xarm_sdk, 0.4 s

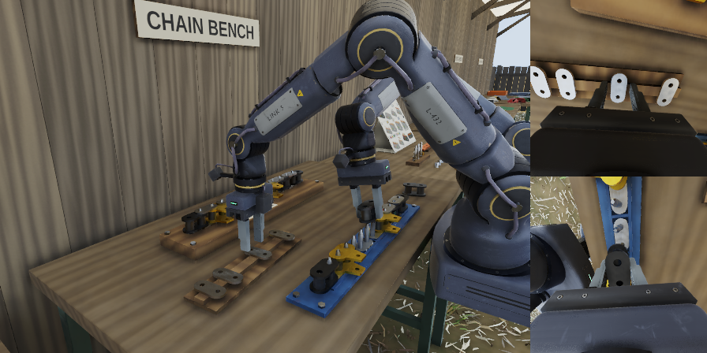R 303 161 81, -21 0 -98, 98 0 -21, 36. L 482 381 48, 0 0 -100, 8 -100 0, 40. Base. Camera 33 902 397, 59 -76 -28, -79 -61 -2
right.set_servo_cartesian([302.9, 161.2, 81.0, -167.8, 0.3, 89.9])
right.set_gripper_position(277)
left.set_servo_cartesian([481.6, 380.9, 47.7, 179.9, 0.1, 4.5])
left.set_gripper_position(312)
base.move(0.0, 0.0, 0.0)

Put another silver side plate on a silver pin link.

right.set_servo_cartesian([302.0, 161.5, 64.6, -168.0, 0.0, 90.4])
right.set_gripper_position(0)
left.set_servo_cartesian([483.9, 380.3, 30.9, 179.8, 0.2, 4.0])
base.move(-0.2, 0.0, 0.0)
